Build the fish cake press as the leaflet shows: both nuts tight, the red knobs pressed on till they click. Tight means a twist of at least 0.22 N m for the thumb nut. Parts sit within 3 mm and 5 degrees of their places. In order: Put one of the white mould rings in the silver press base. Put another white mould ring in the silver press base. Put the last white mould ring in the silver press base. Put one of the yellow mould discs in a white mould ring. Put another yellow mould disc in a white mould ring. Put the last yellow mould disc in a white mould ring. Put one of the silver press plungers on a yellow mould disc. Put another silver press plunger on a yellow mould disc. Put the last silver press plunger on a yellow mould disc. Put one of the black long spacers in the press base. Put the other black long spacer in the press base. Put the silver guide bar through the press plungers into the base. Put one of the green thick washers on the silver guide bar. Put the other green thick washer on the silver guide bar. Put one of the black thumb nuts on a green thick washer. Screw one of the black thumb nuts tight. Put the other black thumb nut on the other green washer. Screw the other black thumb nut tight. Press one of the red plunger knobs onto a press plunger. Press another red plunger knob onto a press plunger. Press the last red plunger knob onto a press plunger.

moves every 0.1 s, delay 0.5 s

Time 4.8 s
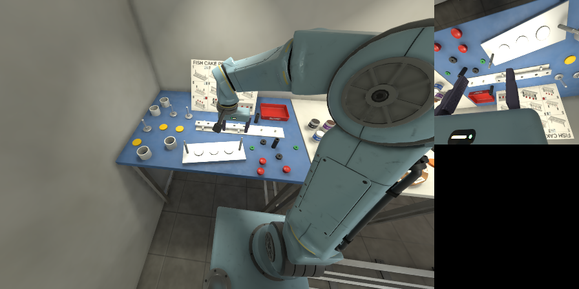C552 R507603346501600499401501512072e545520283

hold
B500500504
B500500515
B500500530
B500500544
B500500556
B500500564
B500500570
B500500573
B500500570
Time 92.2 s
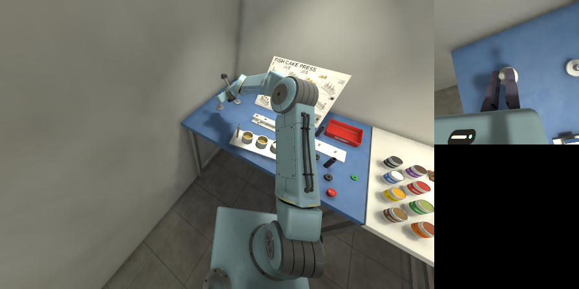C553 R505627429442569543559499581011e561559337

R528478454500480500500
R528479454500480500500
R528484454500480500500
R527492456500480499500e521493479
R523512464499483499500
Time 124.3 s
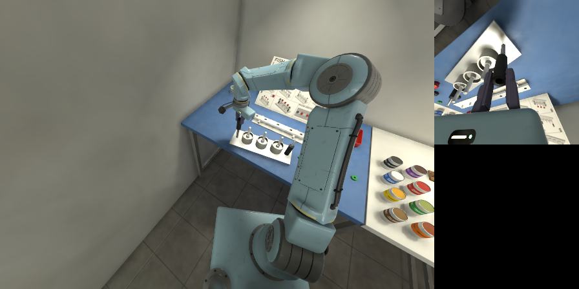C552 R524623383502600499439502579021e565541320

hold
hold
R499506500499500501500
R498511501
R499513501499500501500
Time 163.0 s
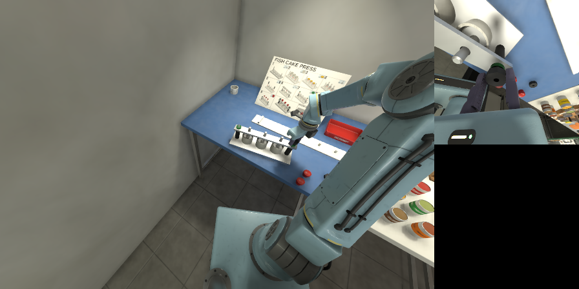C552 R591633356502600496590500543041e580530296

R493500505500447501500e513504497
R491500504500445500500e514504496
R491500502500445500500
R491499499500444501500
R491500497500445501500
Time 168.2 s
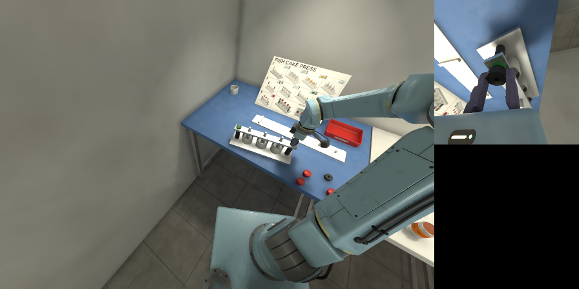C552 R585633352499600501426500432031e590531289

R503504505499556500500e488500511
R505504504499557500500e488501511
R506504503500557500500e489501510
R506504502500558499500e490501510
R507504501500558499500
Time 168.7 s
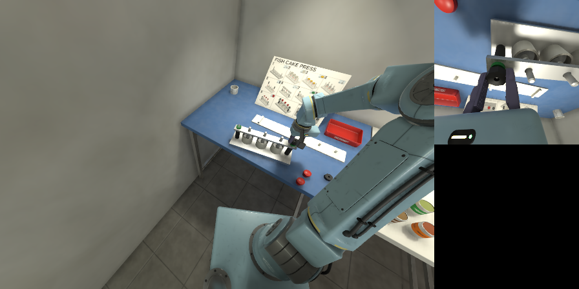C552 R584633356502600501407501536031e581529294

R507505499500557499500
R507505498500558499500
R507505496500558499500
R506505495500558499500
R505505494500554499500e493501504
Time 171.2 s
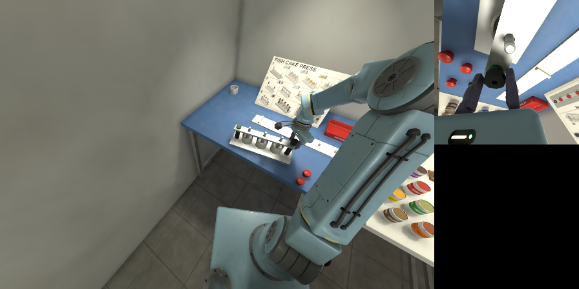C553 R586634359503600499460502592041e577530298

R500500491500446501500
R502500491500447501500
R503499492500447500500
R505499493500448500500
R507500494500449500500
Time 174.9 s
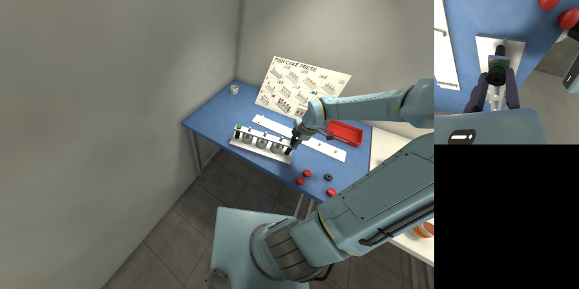C552 R586633351498600500464499407031e596533287

R499504506500554500500
R500504506499554500500e487500511
R502504506499556500500e489501511
R503504506499556499500e489501512
R505505505499557499500
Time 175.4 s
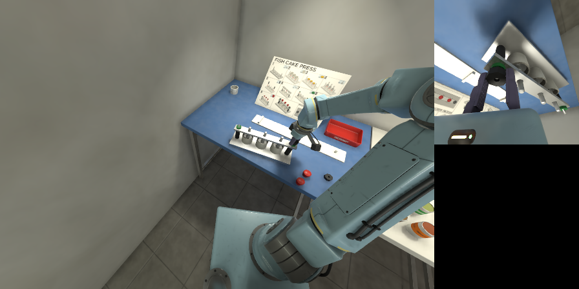C552 R584633354500600501402501479031e585529291

R506505504500557499500
R507505503500557499500
R507505501500557500500
R508505500500556500500
R508505498500557499500e493502508
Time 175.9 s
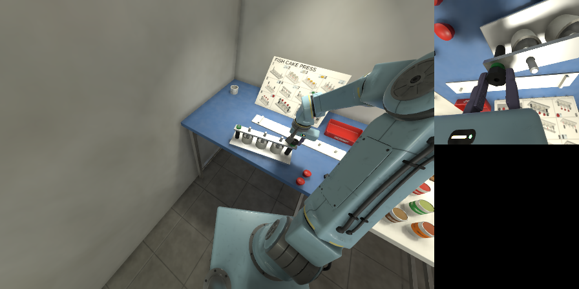C552 R585633357503600500432502573031e578529296

R507505497500557499500
R507505496500556499500
R506505494500556499500
R505505494500550499500
R503505495500539499500
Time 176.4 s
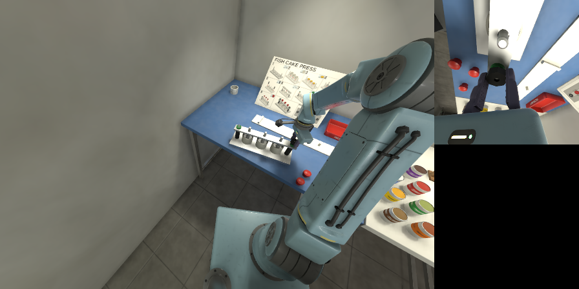C552 R589633358503600497530502595031e572529300

R502505496500524498510
R501505498500511498500
R500505499500503499500
hold
R500500501500491500500
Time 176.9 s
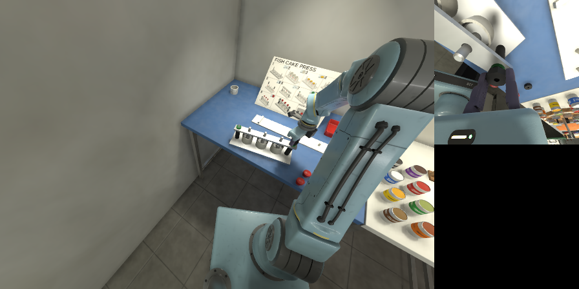C552 R591633356501600496592501539031e567529302

R501500504500475500500e509501499
R500500507500461500500e512502498
R497500507500451501500
R493500506499445501500
R491500505499444500500
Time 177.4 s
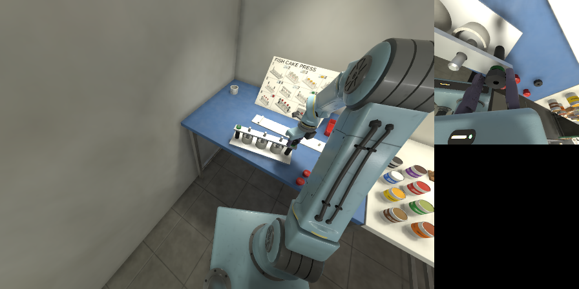C552 R591634356502600496592500539041e566529303

R491500503500445501500
R490500500500444501500
R491499498500444501500
R491499497500444500500
R493500495500444500500e513499491
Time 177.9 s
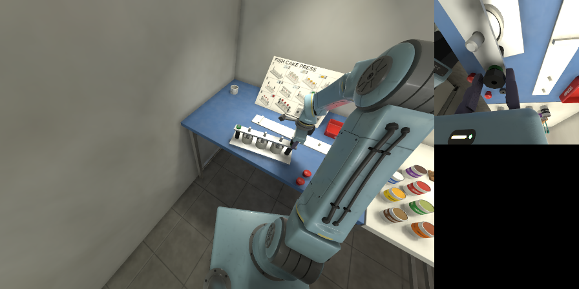C552 R589634359504600497526502597041e572530301

R493500493500444501500e515500490
R495500492500445501500e514500490
R496500492500446500500e513500490
R499500492500448500500e513501490
R501499491500447500500e515502489
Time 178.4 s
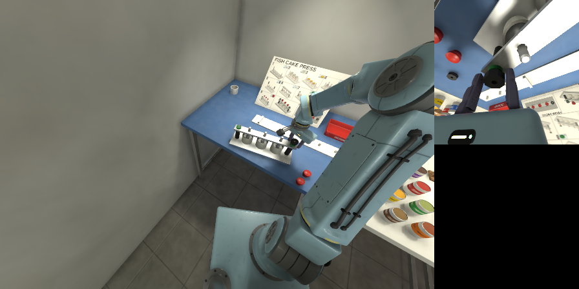C552 R584634358503600500428502570041e577529297

R502499491500446500500
R504500492500447501500
R506500493500448501500
R507500494500448500500
R508500495500447500500
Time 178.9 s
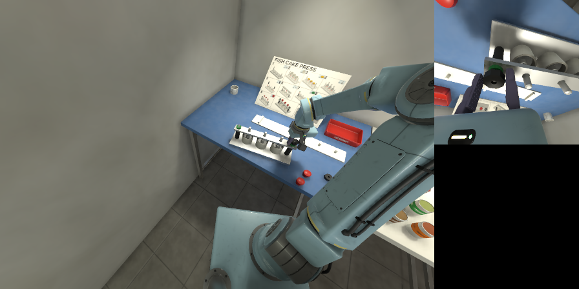C552 R583634353501600501403501475041e585530291

R509500498500447500500
R509499499500447500500e524512494
R508500501500448500500
R509500503500448501500e525516497
R508500504500449501500e534524497
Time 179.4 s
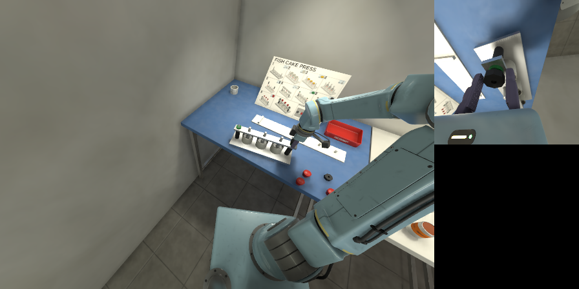C552 R586634350499600499469499405041e595532286

R507500504500450500500e546536496
R505500506500456500500e543539499
R501500506500466500500e525527503
R498500505500479500500e508511504
R499500502500492500460
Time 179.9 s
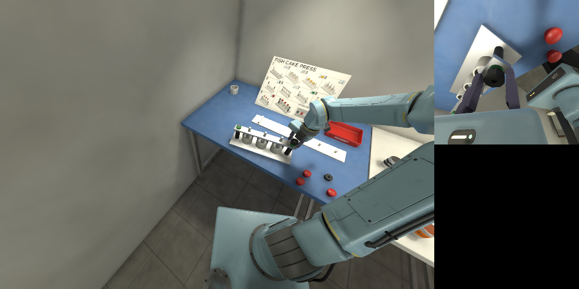C552 R591634350499600497562498422041e610541284

hold
hold
hold
hold
hold
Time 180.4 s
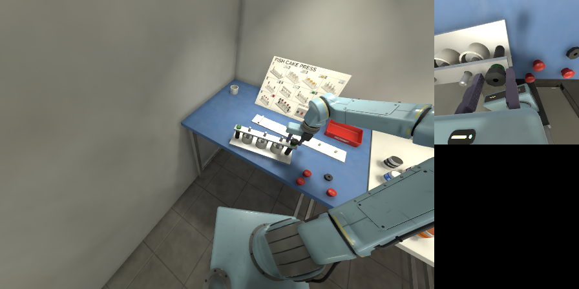C553 R591634353500600496594499465039e621552284

R500500498500517500500
R499500496500534500500
R496501495499547500500e473472500
R495502495499554500500e449456505
R494502496499556499500e441457508
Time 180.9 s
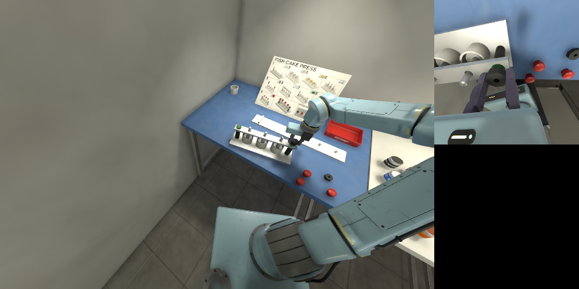C552 R591634353500600496593499462031e621552285

R494502498499554499500e454472507
R494502499499553499500e470484506
R494502501499554499500e476489507
R494502502499553499500e478491508
R494502503499553499500e479493509
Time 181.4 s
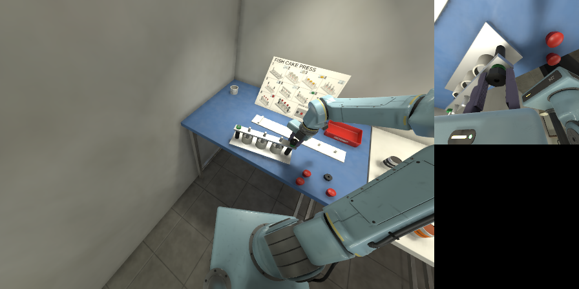C552 R589634351498600498526499403031e604537286

R495503504499554499500e480494510
R496503505499554500500e481496510
R497503506499554500500e482497511
R499503506499555500500e484498512
R500504507499556500500e486499512
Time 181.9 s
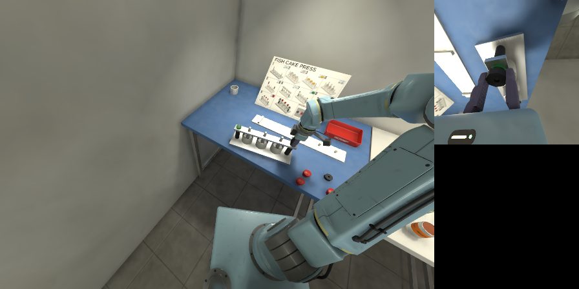C552 R585634352499600501434500425031e590531289

R501504506499556500500e487501512
R503504506499556500500e487501511
R504504505499558500500e488502512
R506504504499558499500e489502512
R507505503499559499500
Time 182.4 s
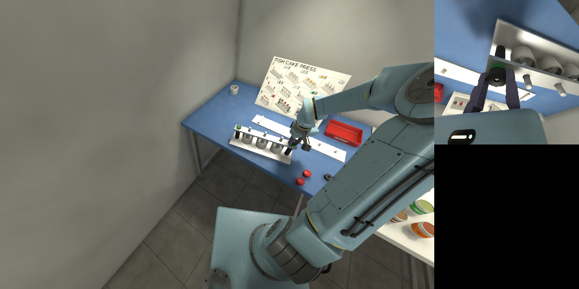C552 R584634355501600501401501516031e581529293

R508505502500559499500
R508505500500559499500
R508505498500557499500
R506505497500546499500
R504505497500533499500
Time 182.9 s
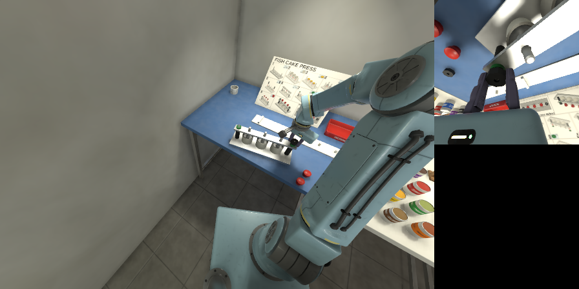C552 R586634358503600499456502590031e574529299

R503505498500519500500
hold
hold
R501505498500508499500
R502505498500513499500e501501501
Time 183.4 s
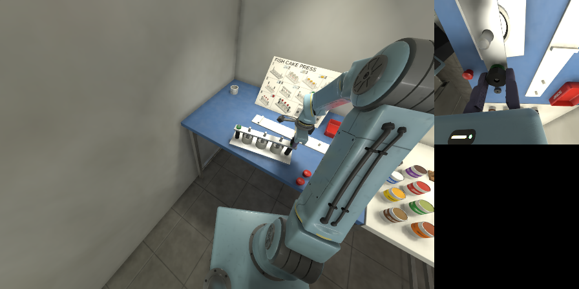C552 R590633358503600497544501590031e568529302

R502505498500511500500
hold
hold
hold
hold
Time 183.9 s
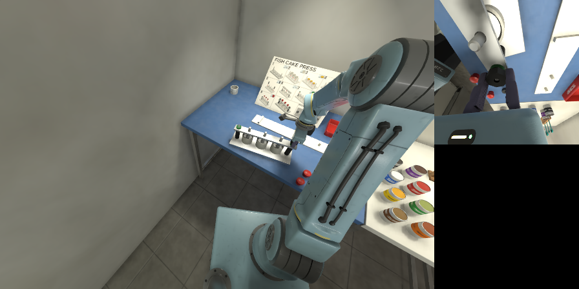C552 R590633358503600497553501585031e568529302

hold
R501504498500510499500
R502504497500516499500
R501504497500513500500
hold
R500504498
hold
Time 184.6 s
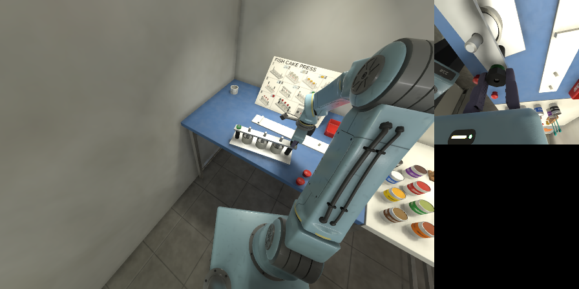C552 R590633358503600497556501583031e568529302

R500504498499503500510
R500504498499502500508
R500504498500502500500
hold
R499501499
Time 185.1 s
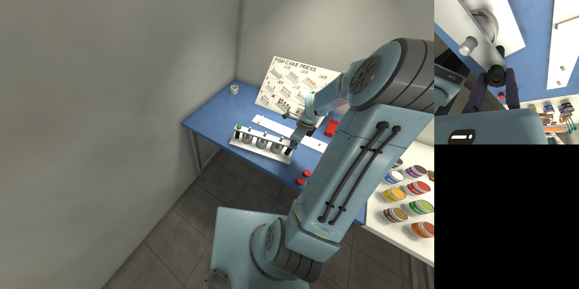C552 R590634357503600497566501575032e568529302

R499500500
R500497500
R502487499500499500500
R505477496500496500500
R514479488500488500500
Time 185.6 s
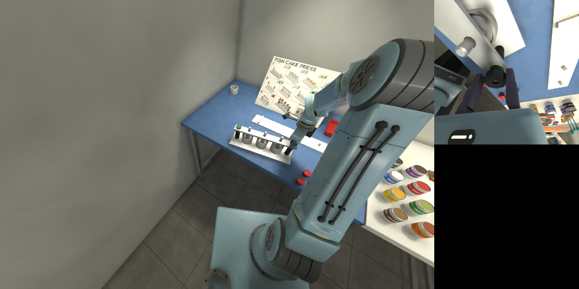C552 R591634357503600497567501574040e568530302

R524490480501479500500
R530504475501475501500
R529516474500474501500
R529524474500474501500
R529525474501474501500
R530524474501474500500
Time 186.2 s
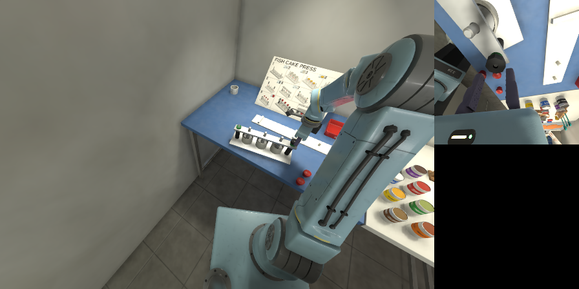C553 R595627354503600497557501582040e569526295

R530524474500474500500
R528525474500474501500
R527525475500475501500
R522522480500481500500
R515518487500487500500
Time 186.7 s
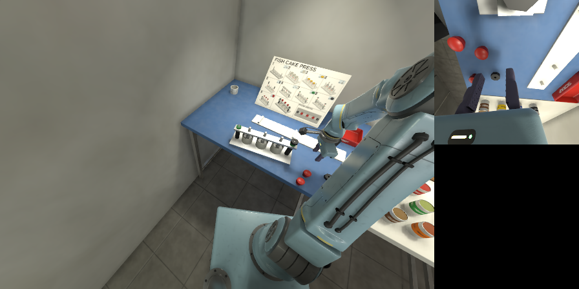C552 R613638338501600500506500600040e581528292

R507510494500493500500
R502503498
hold
R500500500
R500501501
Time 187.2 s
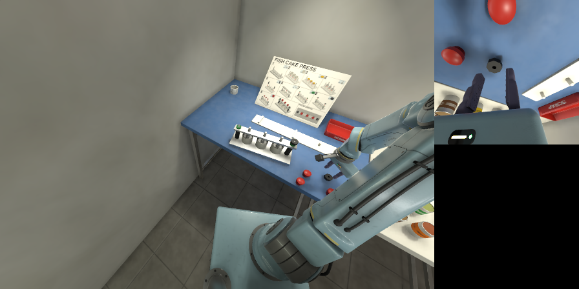C552 R625649328500600500469500595040e596534289

R500508501
R500516501500499500500
R500518501
R500515500
R500509499
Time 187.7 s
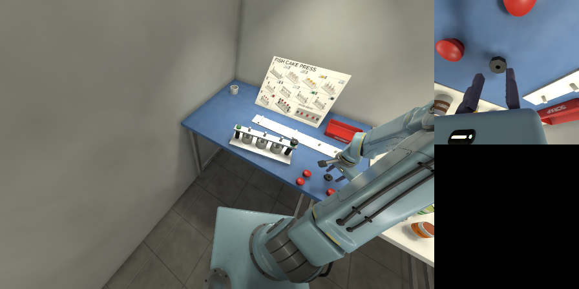C552 R626651327500600500465500594040e597534289

hold
hold
R500499500500500500460
hold
R500500500
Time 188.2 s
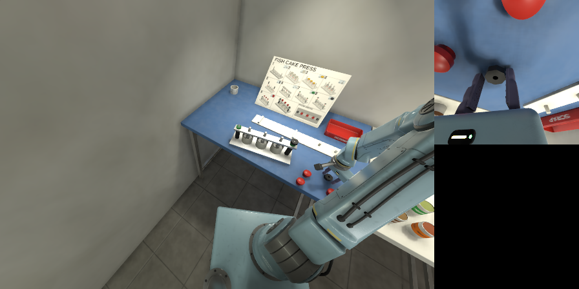C552 R626659327500600500464500593040e600538293

hold
hold
hold
R493488501500497500500e494493492
R484476503500492500500
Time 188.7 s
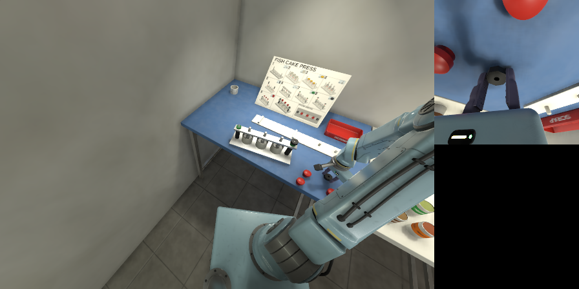C552 R626659327500600500464500593031e600538293

R471472504500484500500
R459476508500476500500
R452481509500473500500
R451483509500472500500
R451485510500472500500
R450485512500471500500
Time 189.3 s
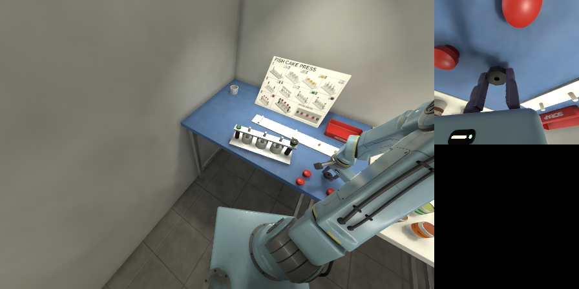C552 R619651328500600500452500588031e594533289

R450485514500471500500
R451486516500472500500
R452486519500472500500
R453486521500472500500
R454486523500472501500e493500507
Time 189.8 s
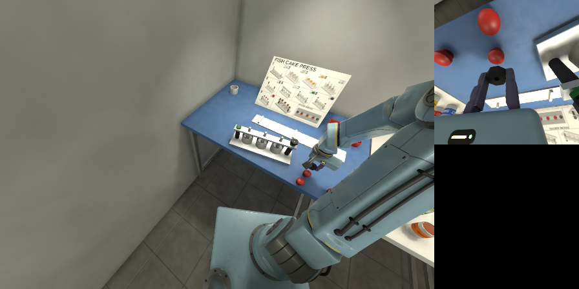C552 R595642332500600500417500556031e579526286

R455486525500472501500e496503510
R458486528500473500500e497505515
R458486530500474500500
R460487532501474500500
R462487534501474501500
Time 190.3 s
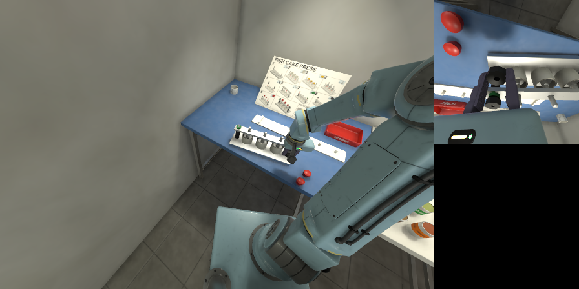C552 R567633343500600500400500500031e571524287

R462487535500475501500
R463488535500475500500
R462491535501475500500
R464496533501476500500
R474507524500483500500
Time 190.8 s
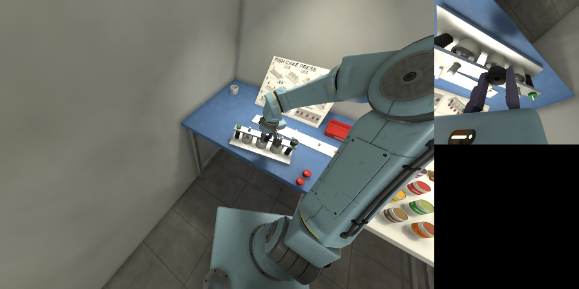C552 R546627358500600500410500456031e569528298

R485515513500490500500
R494512505
hold
hold
hold
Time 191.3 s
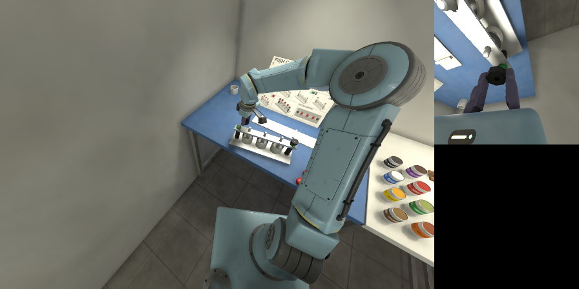C553 R526622376500600500439500420031e565537315

R502505501
R503510501
R502511501
R500507500
R500507500e503504504
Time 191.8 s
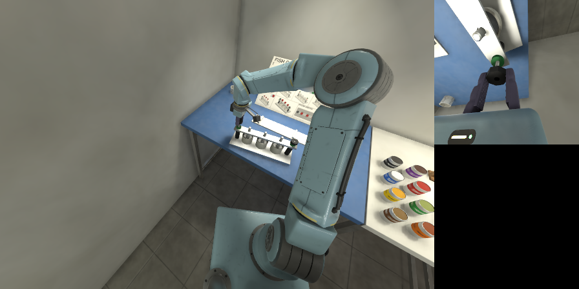C552 R524626378500600500444500417031e565539318

R500510500
R500511500
hold
hold
R500505500
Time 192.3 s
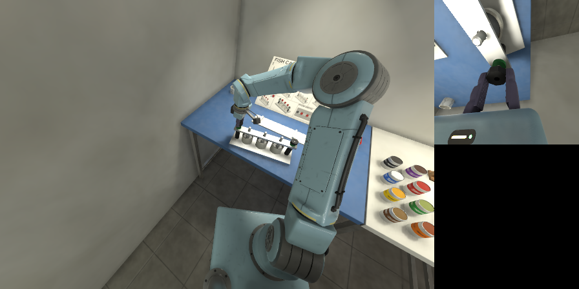C552 R524630379500600501444501417031e565540320

R500499500
R500494499
R500489499
R500491500
hold
hold
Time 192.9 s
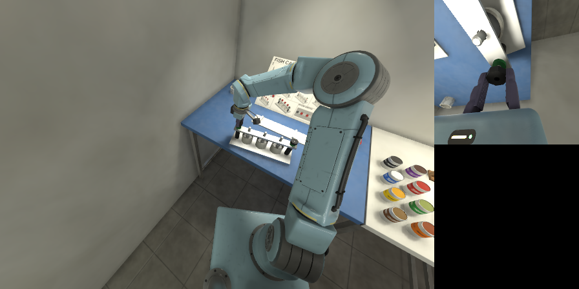C552 R524630378500600501444501417031e566540319

hold
R500505500
R500510500
R499510500
R499507500
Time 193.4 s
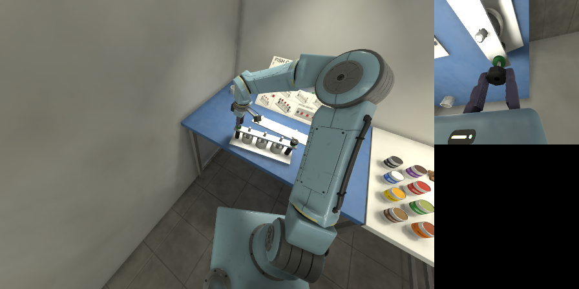C552 R524627378500600500444500417031e566539318

R500507500
R500508500
R500505499
hold
R501501499
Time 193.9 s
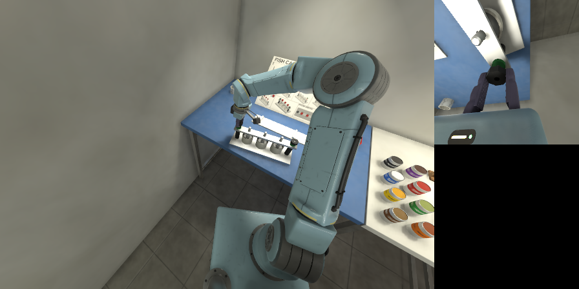C552 R524630378500600500444500417031e565541319

hold
R501501500500503500500
R499501501500517500500
R497501503500533500500
R497502505500545500500e488498501
R498502506500551500500
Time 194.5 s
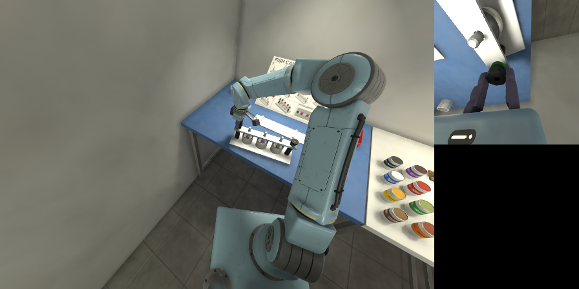C552 R524632378500600500444500417031e566541320

R499502507500555500500
R500502507500556500500
R502502507500556500500
R503503506500556500500
R505503506500556500500e488501501
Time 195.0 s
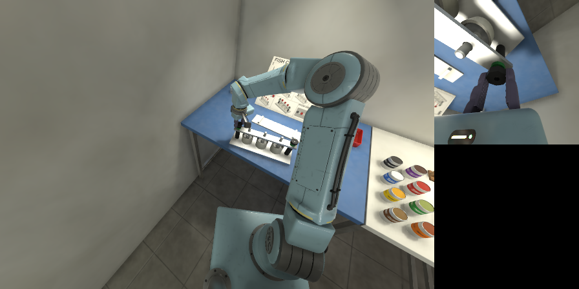C552 R523632381501600501403501475030e560540320

R506503505500556500500e489501501
R507503503500555500500e488500500
R508503502500556500500e487499499
R508503500500555500500e487499498
R508504499500555499500e488499498
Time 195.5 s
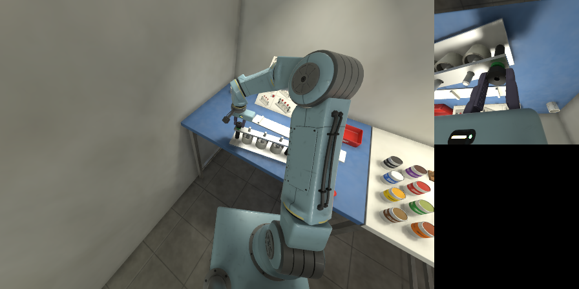C552 R523632384502600501423501564030e551539320

R508504497500556499500
R507504496500554499500
R506504496500544499500
R504504496500531499510
R502504497500517499500
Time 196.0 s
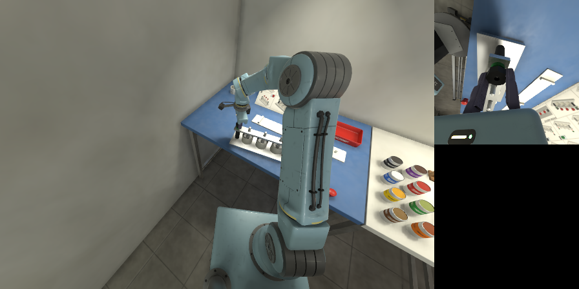C552 R527632385502600499515500599030e544539319

hold
hold
R499500501500497500500
R499500503500483500500
R498500506500467500500
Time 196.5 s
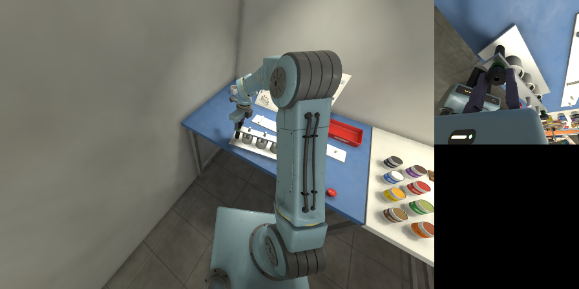C553 R529633384502600498575500566040e539538317

R496500506500455500500
R493500504500448500500
R491499502500446500500e515503505
R490499501499445500500
R491500499499444500500
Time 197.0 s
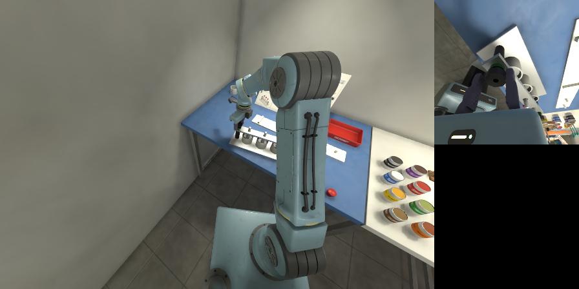C552 R529633385503600499557499582041e541539319

R491500496500444501500
R493500495500445501500
R494500493500445500500
R495500492500445500500
R497499491500445500500e517501500
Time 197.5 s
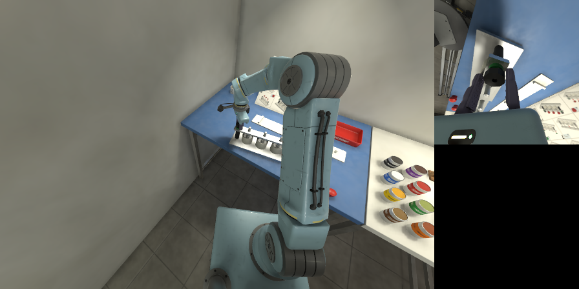C552 R524633386502600500450501587041e548540321

R499500491500445500500e518502500
R501500491500446500500e517501500
R502499491500446500500e517501499
R505499492500446500500e518502499
R506500493500447500500e519504500
